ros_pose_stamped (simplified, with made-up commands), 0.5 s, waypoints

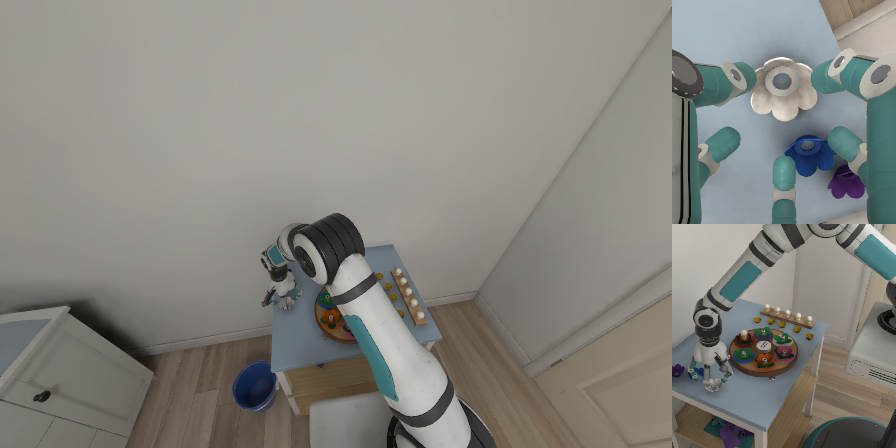R 567 317 69, 6 1 -100, 99 15 6, 66, tips 0 -41 147, 39 -13 147, 24 33 147, -24 33 147, -39 -13 146. Base. Camera 27 178 873, 77 -10 -63, -13 -99 0
pose: {position: {x: 0.5667, y: 0.3167, z: 0.0691}, orientation: {x: 0.653, y: 0.756, z: 0.024, w: 0.020}}
gripper: {position: 0.0663}
thumb: {thumb_x: 0.0000, thumb_y: -0.0414, thumb_z: 0.1465}
index: {index_x: 0.0391, index_y: -0.0127, index_z: 0.1466}
middle: {middle_x: 0.0244, middle_y: 0.0330, middle_z: 0.1468}
ring: {ring_x: -0.0239, ring_y: 0.0332, ring_z: 0.1466}
little: {little_x: -0.0389, little_y: -0.0127, little_z: 0.1464}
base: {forward: 0.0000, left: 0.0000, turn_left: 0.000}

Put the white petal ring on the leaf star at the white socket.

pose: {position: {x: 0.5659, y: 0.3181, z: 0.0279}, orientation: {x: 0.650, y: 0.759, z: 0.023, w: 0.020}}
gripper: {position: 0.0696}
thumb: {thumb_x: 0.0000, thumb_y: -0.0430, thumb_z: 0.1465}
index: {index_x: 0.0407, index_y: -0.0127, index_z: 0.1465}
middle: {middle_x: 0.0252, middle_y: 0.0346, middle_z: 0.1468}
ring: {ring_x: -0.0247, ring_y: 0.0349, ring_z: 0.1466}
little: {little_x: -0.0405, little_y: -0.0127, little_z: 0.1464}
